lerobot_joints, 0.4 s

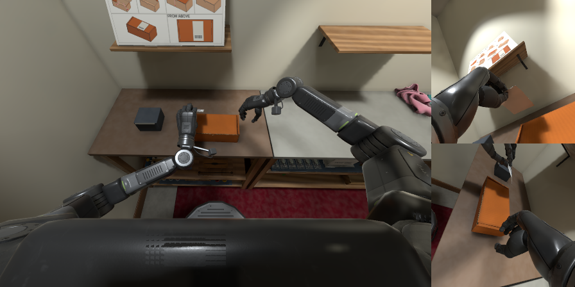R joints 60 41 -66 84 88 -59 -36, 518 -156 887, 0 0 -100, 38 92 -1, 30, tips 16 24 125, 21 69 125, 4 69 126, -13 70 122, -28 72 110. L joints 23 31 -63 107 108 61 -82, 507 91 947, 92 -3 -40, -40 1 -92, 0, tips 15 -43 123, 20 -53 125, 4 -54 124, -12 -50 121, -28 -52 109. Torso joints 334. Base. Head 0 58. Camera 68 0 1410, 51 0 -86, 0 -100 0
{"right_j1.pos": 60.1, "right_j2.pos": 41.4, "right_j3.pos": -65.6, "right_j4.pos": 83.7, "right_j5.pos": 87.8, "right_j6.pos": -59.2, "right_j7.pos": -35.9, "right_grip.pos": 31, "right_thumb_x.pos": 15.5, "right_thumb_y.pos": 24.3, "right_thumb_z.pos": 124.7, "right_index_x.pos": 20.8, "right_index_y.pos": 69.4, "right_index_z.pos": 125.2, "right_middle_x.pos": 4.4, "right_middle_y.pos": 69.1, "right_middle_z.pos": 125.6, "right_ring_x.pos": -12.5, "right_ring_y.pos": 69.7, "right_ring_z.pos": 121.6, "right_little_x.pos": -27.8, "right_little_y.pos": 72.1, "right_little_z.pos": 109.6, "left_j1.pos": 23.2, "left_j2.pos": 30.6, "left_j3.pos": -62.9, "left_j4.pos": 106.6, "left_j5.pos": 107.6, "left_j6.pos": 60.9, "left_j7.pos": -81.6, "left_grip.pos": 0, "left_thumb_x.pos": 14.5, "left_thumb_y.pos": -43.2, "left_thumb_z.pos": 123.2, "left_index_x.pos": 20.2, "left_index_y.pos": -53.0, "left_index_z.pos": 125.2, "left_middle_x.pos": 3.5, "left_middle_y.pos": -54.2, "left_middle_z.pos": 124.0, "left_ring_x.pos": -12.0, "left_ring_y.pos": -50.3, "left_ring_z.pos": 120.5, "left_little_x.pos": -27.6, "left_little_y.pos": -51.6, "left_little_z.pos": 109.4, "t1.pos": 333.9, "forward.pos": 0.0, "left.pos": 0.0, "turn_left.pos": 0.0, "pan.pos": 0.0, "tilt.pos": 58.1}

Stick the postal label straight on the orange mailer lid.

{"right_j1.pos": 60.1, "right_j2.pos": 41.4, "right_j3.pos": -65.6, "right_j4.pos": 83.7, "right_j5.pos": 87.8, "right_j6.pos": -59.2, "right_j7.pos": -35.9, "right_grip.pos": 31, "right_thumb_x.pos": 15.4, "right_thumb_y.pos": 25.0, "right_thumb_z.pos": 124.7, "right_index_x.pos": 20.7, "right_index_y.pos": 69.3, "right_index_z.pos": 125.2, "right_middle_x.pos": 4.4, "right_middle_y.pos": 69.9, "right_middle_z.pos": 125.6, "right_ring_x.pos": -12.6, "right_ring_y.pos": 70.5, "right_ring_z.pos": 121.7, "right_little_x.pos": -27.8, "right_little_y.pos": 71.9, "right_little_z.pos": 109.6, "left_j1.pos": 25.7, "left_j2.pos": 15.9, "left_j3.pos": -67.6, "left_j4.pos": 93.6, "left_j5.pos": 99.6, "left_j6.pos": 64.4, "left_j7.pos": -80.6, "left_grip.pos": 0, "left_thumb_x.pos": 17.2, "left_thumb_y.pos": -59.2, "left_thumb_z.pos": 116.5, "left_index_x.pos": 19.7, "left_index_y.pos": -41.2, "left_index_z.pos": 119.5, "left_middle_x.pos": 4.1, "left_middle_y.pos": -47.9, "left_middle_z.pos": 120.6, "left_ring_x.pos": -11.7, "left_ring_y.pos": -50.2, "left_ring_z.pos": 119.8, "left_little_x.pos": -27.6, "left_little_y.pos": -51.5, "left_little_z.pos": 109.4, "t1.pos": 334.2, "forward.pos": -0.1, "left.pos": 0.0, "turn_left.pos": 0.0, "pan.pos": 0.0, "tilt.pos": 58.0}
